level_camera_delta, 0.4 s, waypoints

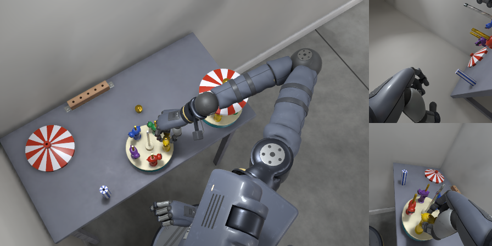R -10 1276 420, -9 96 -26, -99 -7 9, 10, tips 16 28 124, 16 62 126, 7 45 62, -10 43 56, -22 42 51. L -36 1286 171, -79 60 -15, 62 75 -24, 25, tips 16 -19 107, 17 -75 107, 6 -43 74, -10 -40 66, -21 -39 59. Base. Camera 2216, 4 94 35, 100 -4 0

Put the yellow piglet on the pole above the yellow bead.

R501526500500500500490t500504499i500496499m500500500r500499500l501500501 L500500500500500500499t500499500i500500500m500500499r500500500l500500500 B500500500
